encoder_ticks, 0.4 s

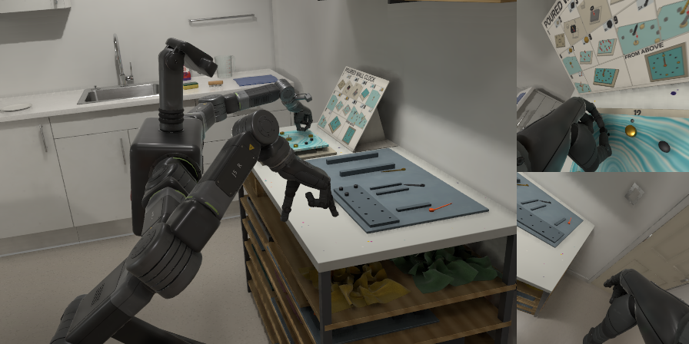R joints 129 91 -82 135 92 -92 44, 339 -337 186, 0 0 -100, 100 0 0, 65, tips 15 -9 124, 15 99 126, 7 44 74, -10 40 66, -21 39 60. L joints 97 78 -84 61 68 -62 33, 503 711 53, 0 0 -100, -70 -72 0, 2, tips 17 -34 106, 19 -57 107, 7 -45 62, -10 -43 56, -22 -42 51. Torso joints 209. Base. Camera 181 -1267 645, 5 93 -36, 99 -9 -7
3518,3080,1115,3583,3099,1002,2554,65,15,-9,124,15,99,126,7,44,74,-10,40,66,-21,39,60,3153,2930,1087,2738,2823,1338,2423,2,17,-34,106,19,-57,107,7,-45,62,-10,-43,56,-22,-42,51,209,0,0,2048

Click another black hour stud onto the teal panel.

3518,3080,1115,3583,3099,1002,2554,65,15,-9,124,15,103,125,7,44,74,-10,40,65,-21,39,60,3137,2935,1084,2739,2829,1356,2425,0,18,-40,103,20,-50,103,7,-45,62,-11,-43,55,-22,-42,51,209,0,0,2048
